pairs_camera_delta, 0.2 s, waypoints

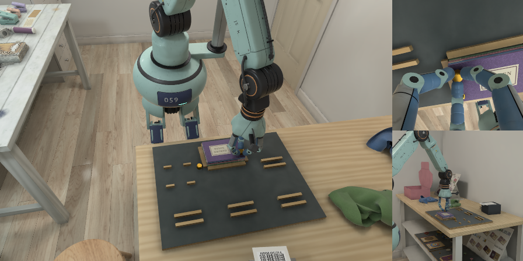R 139 59 726, -4 69 72, -85 -40 34, 11, tips 0 -14 146, 12 6 147, -12 7 147. Base. Camera 615, 4 -69 -72

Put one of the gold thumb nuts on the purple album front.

position x=+0 y=+1 z=+1 rotation rx=-0.2 ry=+6.2 rz=+7.2 grip=-11 thumb thumb_x=+0 thumb_y=+7 thumb_z=-3 index index_x=-9 index_y=-4 index_z=-5 middle middle_x=+7 middle_y=-7 middle_z=-4 | base forward=+0 left=+0 turn_left=+0.0
